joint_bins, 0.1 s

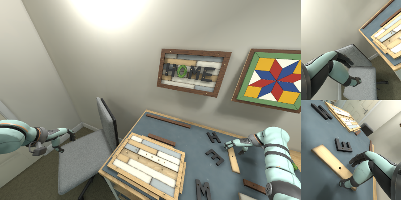R joints 38 36 36 48 94 -132 -50, 478 -490 39, 0 2 -100, 38 92 2, 53, tips 13 6 105, 17 73 106, 4 71 105. L joints 86 110 -96 129 81 -42 51, 412 369 208, 0 1 -100, -98 18 0, 41, tips 13 -12 105, 18 -66 105, 3 -66 106. Torso joints 272. Base. Head 0 27. Camera 135 0 621, 84 0 -54, 0 -100 0

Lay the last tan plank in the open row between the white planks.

128 128 128 124 125 132 123 148 128 130 128 128 127 128 128 127 128 128 128 128 128 128 128 128 132 128 128 128 128 128 128 128 128 128 128 128 128 128 128 128
